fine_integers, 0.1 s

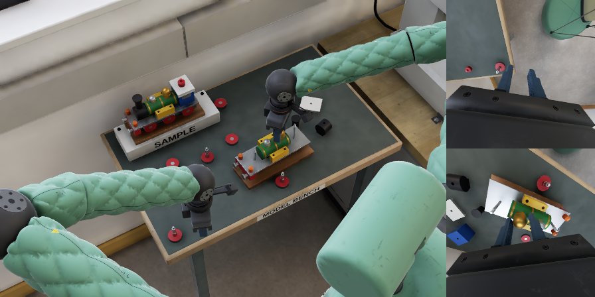R 647 -369 135, 0 0 -100, -42 91 0, 34. L 555 11 172, 1 0 -100, -82 58 -1, 31. Base. Camera -73 438 1552, 45 -37 -81, -67 -74 -4
64720,-36917,13490,6748,-30652,-6,3352,55516,1107,17186,-14398,27870,-56,3081,0,0,0

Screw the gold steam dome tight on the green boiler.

64717,-36917,13489,6077,-30785,-26,1552,55518,1120,17185,-14399,27871,-61,3081,-5,-3,1
